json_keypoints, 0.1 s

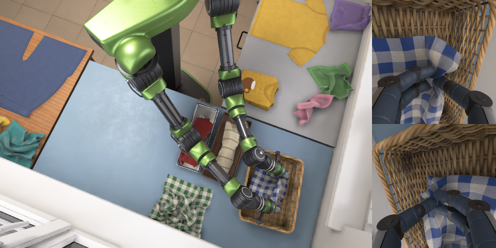R 852 -195 77, 46 25 -85, -78 -35 -53, 0, tips 0 -5 142, 12 8 145, -12 8 145. L 791 -59 76, 52 13 -84, 77 35 53, 0, tips 0 7 142, 12 -8 145, -12 -8 145. Base. Camera 475 -398 1268, -16 17 -97, 72 70 1
{"right": {"points": [796.5, -226.1, 178.8, 859.8, -192.0, 82.2, 844.3, -199.0, 71.6], "thumb": [0.0, -5.4, 142.2], "index": [11.5, 8.2, 144.8], "middle": [-11.5, 7.6, 144.9]}, "left": {"points": [729.0, -74.6, 177.1, 798.9, -55.2, 81.0, 783.4, -62.1, 70.4], "thumb": [0.0, 6.7, 142.2], "index": [11.5, -7.9, 144.6], "middle": [-11.5, -8.5, 144.9]}, "base": [0.0, 0.0, 0.000]}

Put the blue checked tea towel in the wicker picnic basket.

{"right": {"points": [807.9, -217.0, 165.8, 871.9, -185.7, 68.7, 856.2, -192.3, 58.2], "thumb": [0.0, 7.8, 135.3], "index": [11.5, -3.7, 139.4], "middle": [-11.5, -4.2, 139.7]}, "left": {"points": [743.7, -66.5, 164.4, 813.0, -48.1, 67.7, 797.3, -54.8, 57.3], "thumb": [0.0, -6.9, 135.3], "index": [11.5, 3.5, 139.3], "middle": [-11.5, 3.6, 139.5]}, "base": [0.0, 0.1, 0.001]}
